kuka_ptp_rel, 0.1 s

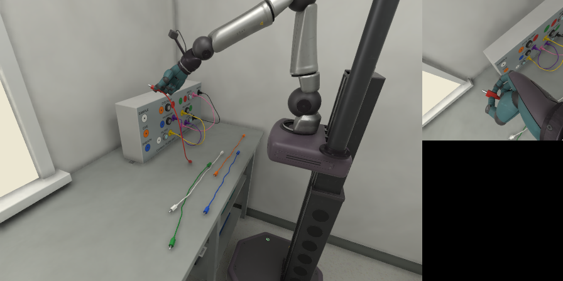R joints -2 13 23 107 145 -18 -57, 576 222 1249, 38 73 -58, 65 -65 -40, 2, tips 19 35 105, 18 58 107, 6 45 63, -10 43 55, -22 42 50. Torso joints 817. Base. Camera 74 862 1455, 34 -82 -45, -92 -40 4

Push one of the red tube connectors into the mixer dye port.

PTP_REL {A1 1.45, A2 -2.88, A3 0.16, A4 -0.88, A5 2.52, A6 -3.52, A7 -0.56}
GRIP(0.0)
